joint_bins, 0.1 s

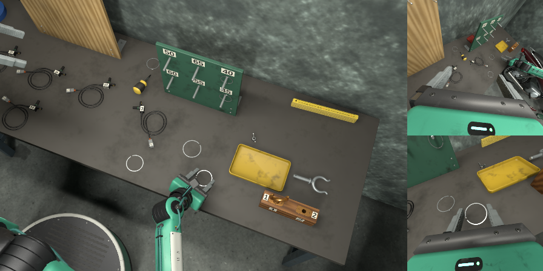R joints -24 57 -2 120 2 -47 -116, 501 -484 47, 79 -21 -58, -27 -96 -1, 54. L joints 56 31 -30 120 -108 87 20, 562 78 393, 38 -67 -64, -76 -62 19, 110. Torso joints 679. Base. Camera 163 -624 1289, 35 15 -92, 37 -93 0

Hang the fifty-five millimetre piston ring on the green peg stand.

135 121 126 129 118 133 126 120 128 128 128 128 128 128 128 255 128 128 128 128
